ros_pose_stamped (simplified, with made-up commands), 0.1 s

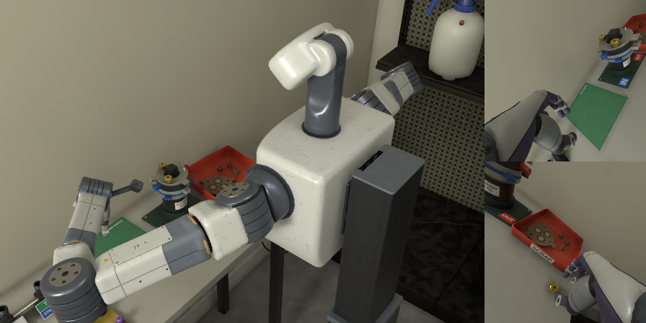R 406 -308 63, 0 0 -100, 100 -8 0, 20, tips 15 22 124, 15 71 125, 6 43 74, -10 40 66, -22 39 60. L 522 259 181, 0 0 -100, -91 41 0, 38, tips 15 -20 124, 24 -73 125, 6 -73 125, -10 -40 66, -22 -39 59. Base. Camera -473 859 1227, 52 -60 -61, -76 -65 -1
right_pose: {position: {x: 0.4063, y: -0.3076, z: 0.0629}, orientation: {x: 0.735, y: 0.678, z: -0.001, w: 0.002}}
right_gripper: {position: 0.0199}
right_thumb: {thumb_x: 0.0146, thumb_y: 0.0223, thumb_z: 0.1240}
right_index: {index_x: 0.0150, index_y: 0.0714, index_z: 0.1253}
right_middle: {middle_x: 0.0059, middle_y: 0.0431, middle_z: 0.0738}
right_ring: {ring_x: -0.0098, ring_y: 0.0400, ring_z: 0.0662}
right_little: {little_x: -0.0215, little_y: 0.0390, little_z: 0.0598}
left_pose: {position: {x: 0.5225, y: 0.2594, z: 0.1810}, orientation: {x: -0.543, y: 0.840, z: 0.000, w: 0.002}}
left_gripper: {position: 0.0378}
left_thumb: {thumb_x: 0.0154, thumb_y: -0.0203, thumb_z: 0.1242}
left_index: {index_x: 0.0238, index_y: -0.0732, index_z: 0.1255}
left_middle: {middle_x: 0.0063, middle_y: -0.0731, middle_z: 0.1255}
left_ring: {ring_x: -0.0095, ring_y: -0.0399, ring_z: 0.0658}
left_little: {little_x: -0.0216, little_y: -0.0387, little_z: 0.0594}
base: {forward: 0.0000, left: 0.0000, turn_left: 0.000}

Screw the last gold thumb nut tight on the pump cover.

right_pose: {position: {x: 0.4059, y: -0.3096, z: 0.0529}, orientation: {x: 0.735, y: 0.678, z: -0.001, w: 0.002}}
right_gripper: {position: 0.0200}
right_thumb: {thumb_x: 0.0145, thumb_y: 0.0221, thumb_z: 0.1240}
right_index: {index_x: 0.0149, index_y: 0.0707, index_z: 0.1253}
right_middle: {middle_x: 0.0058, middle_y: 0.0435, middle_z: 0.0736}
right_ring: {ring_x: -0.0098, ring_y: 0.0400, ring_z: 0.0663}
right_little: {little_x: -0.0214, little_y: 0.0390, little_z: 0.0591}
left_pose: {position: {x: 0.5229, y: 0.2597, z: 0.1811}, orientation: {x: -0.543, y: 0.840, z: 0.000, w: 0.002}}
left_gripper: {position: 0.0377}
left_thumb: {thumb_x: 0.0154, thumb_y: -0.0204, thumb_z: 0.1242}
left_index: {index_x: 0.0238, index_y: -0.0738, index_z: 0.1255}
left_middle: {middle_x: 0.0063, middle_y: -0.0736, middle_z: 0.1256}
left_ring: {ring_x: -0.0095, ring_y: -0.0400, ring_z: 0.0658}
left_little: {little_x: -0.0212, little_y: -0.0384, little_z: 0.0594}
base: {forward: 0.0000, left: -0.0001, turn_left: 0.000}
